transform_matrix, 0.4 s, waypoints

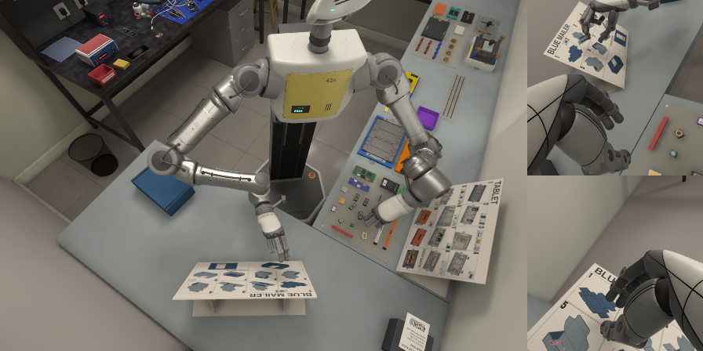R 617 -169 200, 81 15 -57, 56 10 82, 27, tips 15 29 134, 26 72 135, 7 73 135, -11 43 71. L 521 181 203, -2 1 -100, -37 93 1, 38, tips 14 -24 134, 26 -77 136, 7 -77 135, -11 -43 72. Base. Camera 799 -249 1092, -48 5 -87, 10 99 0
right matrix: -0.180 0.560 0.809 0.617 0.984 0.100 0.149 -0.169 0.002 0.822 -0.569 0.200; gripper: 0.027; thumb: 0.015 0.029 0.134; index: 0.026 0.072 0.135; middle: 0.007 0.073 0.135; ring: -0.011 0.043 0.071
left matrix: -0.928 -0.372 -0.023 0.521 -0.373 0.928 0.006 0.181 0.019 0.014 -1.000 0.203; gripper: 0.038; thumb: 0.014 -0.024 0.134; index: 0.026 -0.077 0.136; middle: 0.007 -0.077 0.135; ring: -0.011 -0.043 0.072
base: 0.000 0.000 0.000

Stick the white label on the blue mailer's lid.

right matrix: -0.187 0.558 0.809 0.617 0.982 0.108 0.152 -0.169 -0.002 0.823 -0.568 0.200; middle: 0.007 0.072 0.135
left matrix: -0.928 -0.372 -0.021 0.521 -0.372 0.928 0.007 0.181 0.017 0.014 -1.000 0.203; thumb: 0.014 -0.023 0.134; index: 0.026 -0.078 0.136
base: 0.030 0.094 0.201
